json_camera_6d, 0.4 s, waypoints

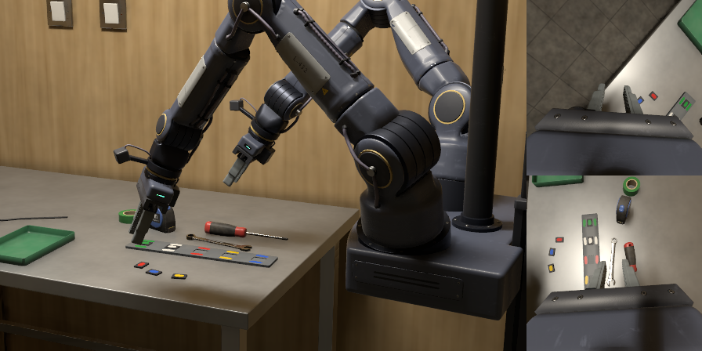R -70 6 1996, -52 76 39, 34 -23 91, 29. L -246 112 1706, -39 89 25, -24 -36 90, 34. Camera 665, 1 -97 -25
{"right": {"position": [-0.070, 0.006, 1.996], "rotation": [-0.783, -0.606, 0.139, 0.342, -0.233, 0.910], "gripper": 0.029}, "left": {"position": [-0.246, 0.112, 1.706], "rotation": [-0.888, -0.294, -0.354, -0.241, -0.357, 0.903], "gripper": 0.034}}

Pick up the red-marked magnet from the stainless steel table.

{"right": {"position": [0.001, -0.010, 2.014], "rotation": [-0.786, -0.602, 0.142, 0.343, -0.232, 0.910], "gripper": 0.029}, "left": {"position": [-0.255, 0.123, 1.772], "rotation": [-0.782, -0.061, -0.620, -0.575, -0.316, 0.755], "gripper": 0.034}}
